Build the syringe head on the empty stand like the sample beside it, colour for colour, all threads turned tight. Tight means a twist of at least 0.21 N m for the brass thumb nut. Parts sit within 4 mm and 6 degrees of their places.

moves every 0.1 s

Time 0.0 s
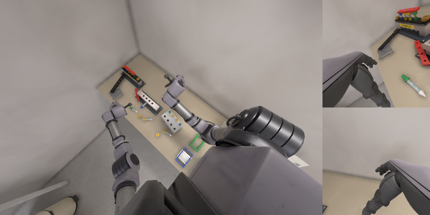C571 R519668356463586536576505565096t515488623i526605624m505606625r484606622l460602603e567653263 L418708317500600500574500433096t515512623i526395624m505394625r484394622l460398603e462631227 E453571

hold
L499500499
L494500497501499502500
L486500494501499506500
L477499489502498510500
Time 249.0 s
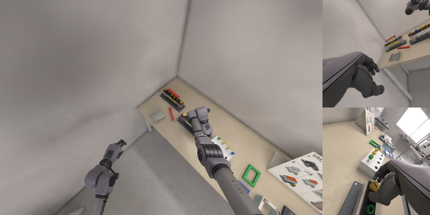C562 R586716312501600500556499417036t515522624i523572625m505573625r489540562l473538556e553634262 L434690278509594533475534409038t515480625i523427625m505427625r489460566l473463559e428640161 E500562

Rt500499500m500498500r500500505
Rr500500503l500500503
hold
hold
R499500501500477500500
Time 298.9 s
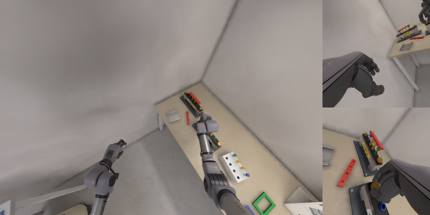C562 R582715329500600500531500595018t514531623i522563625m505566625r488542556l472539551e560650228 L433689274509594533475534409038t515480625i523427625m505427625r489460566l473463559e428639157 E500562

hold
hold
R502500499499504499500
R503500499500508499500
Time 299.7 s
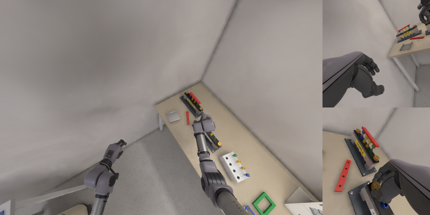C562 R582715330500600500547500588018t511532623i522562624m505567625r488542556l472540551e557650229 L433689274509594533475534409038t515480625i523427625m505427625r489460566l473463559e428639157 E500562

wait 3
Rt506519493i499492497m500489496
Rt499500500i500499500m500499500
Ri500501500m500501500
R504500498t500500499
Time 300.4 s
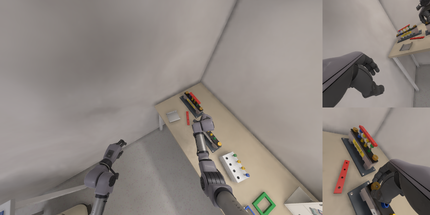C562 R582715330500600500550500587021t511529624i522563625m505568625r488543556l472540551e556649230 L433689274509594533475534409038t515480625i523427625m505427625r489460566l473463559e428639157 E500562

Rt501500500i500500499m500501500
R502500499500501500500i500500499m500501500
R502500499t500496500i500503500m500504500
Rt501491500i501508500m500507500r500498505l500499504
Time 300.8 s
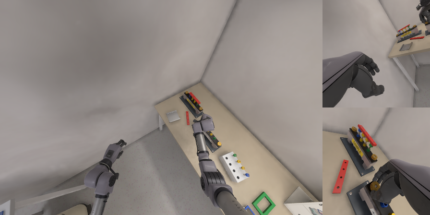C562 R583715329500600500551500586025t512528624i522566625m505570625r488543556l472540551e557649230 L433689274509594533475534409038t515480625i523427625m505427625r489460566l473463559e428639157 E500562

Rt503491500i501509501m500505500r500497506
Rt503495501i501506501m500502500r500497507l500499504
Rt502500501i500501501m500499500r500499505l500499504
Ri500499500m500498500r500500504l500499504
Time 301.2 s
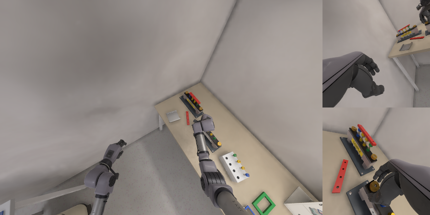C562 R583715329500600500551500586040t515520624i523574626m505575625r489539563l473539556e557649230 L434689274509594533475534409038t515480625i523427625m505427625r489460566l473463559e428639157 E500562

hold
Rl500499502
hold
R500498500
R500493500
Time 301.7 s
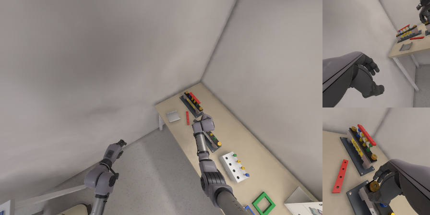C562 R583715329500600500551500586037t515521625i523573625m505573625r489540566l473537559e557649230 L434689274509594533475534409038t515480625i523427625m505427625r489460566l473463559e428639157 E500562

R504487497499498499500t500501500i500499500m500498500
R510482493499496498500
R522482487499492496500
R534486480499487493500
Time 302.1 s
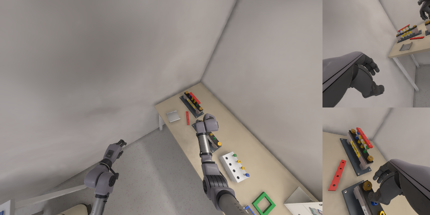C562 R587708327503600499546499589035t515522625i523572625m505571625r489540566l473537559e560651226 L433689274509594533475534409038t515480625i523427625m505427625r489460566l473463559e428639157 E500562

R542491475498484492500
R545493473498483491500
R546493473498483491500
R546494472497483491500
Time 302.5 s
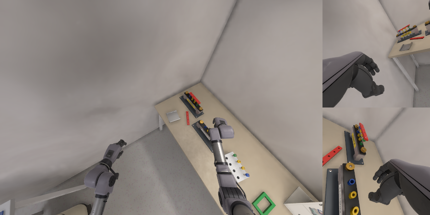C562 R606705316516599499523497597035t515522625i523572625m505571625r489540566l473537559e577650213 L434689274509594533475534409038t515480625i523427625m505427625r489460566l473463559e427639157 E500562

R545494473497483491500
R545494473498482491500
R539495476498485493500
R529496482499489495500
